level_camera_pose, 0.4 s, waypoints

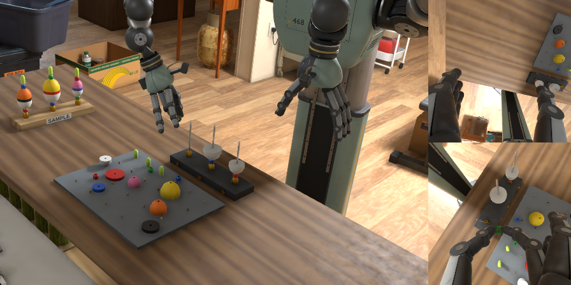R -50 664 1417, 48 87 -11, -21 -1 -98, 11, tips 0 -17 146, 23 87 140, 0 11 147, -23 89 140. L 249 498 1084, 0 100 0, -82 0 57, 126, tips 0 76 145, 23 -74 147, 0 -74 147, -23 -74 147. Base. Camera 844, 4 46 88, 100 -8 0
R488666604548587489479499402011t500500500i500500500m500500500r500500500 L562624521500600500418500557126t500500500i500500500m500500500r500500500 B500500500

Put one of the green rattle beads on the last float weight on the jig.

R492666616549587489479500402000t500506498i500502499m500493497r500506496
